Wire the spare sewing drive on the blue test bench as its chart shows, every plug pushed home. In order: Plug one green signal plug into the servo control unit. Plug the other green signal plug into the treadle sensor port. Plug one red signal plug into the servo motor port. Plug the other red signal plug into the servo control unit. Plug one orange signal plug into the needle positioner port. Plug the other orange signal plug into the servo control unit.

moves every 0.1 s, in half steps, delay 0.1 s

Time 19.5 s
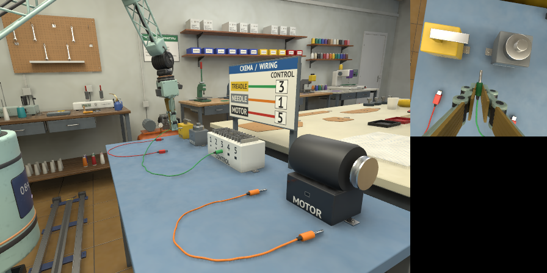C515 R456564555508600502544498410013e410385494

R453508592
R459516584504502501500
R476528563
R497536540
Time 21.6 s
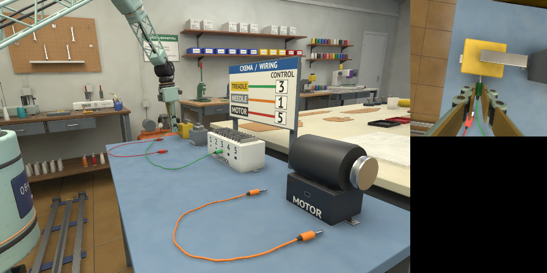C515 R453572583507600504544500410013e408401510

R524500512
R524500512
R522500513
R517500510
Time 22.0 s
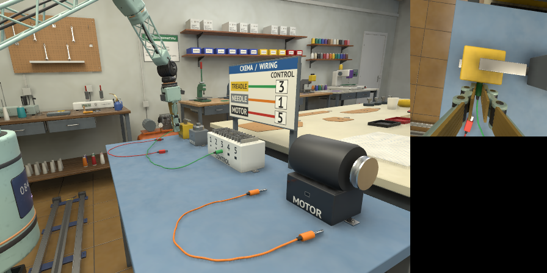C515 R456572584507600503544500410013e410403511

R515500508
R505500505
R498500501
R498500499
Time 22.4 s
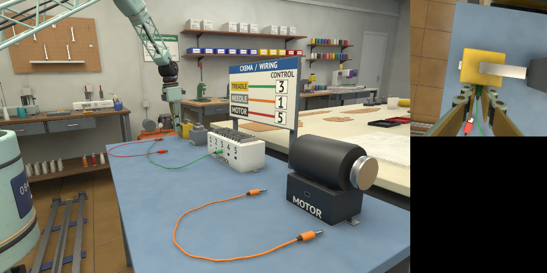C515 R457572585507600503544500410013e410403511

hold
hold
R499498498498500499523
hold
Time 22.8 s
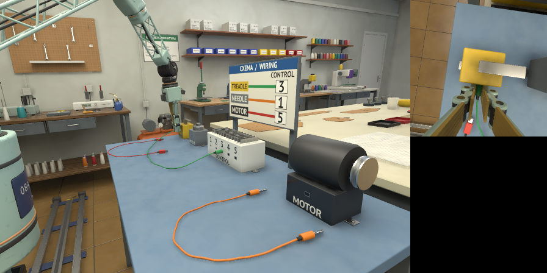C515 R457572584508600504544500410013e410402511

R499498498500500500500
hold
R500500500
hold
